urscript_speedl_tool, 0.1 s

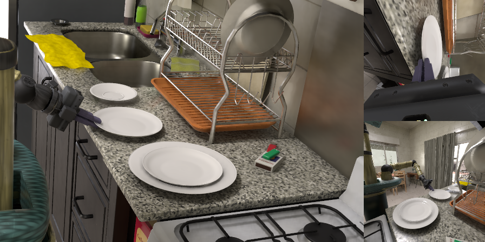R -156 697 1539, 84 45 31, 43 -89 15, 4. Camera 719, 5 40 92, 99 -12 0

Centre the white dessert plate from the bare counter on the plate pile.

speedl(in_tool([0.000, 0.000, 0.000, 0.00, 0.00, 0.00]), a=5)
rq_move(255)
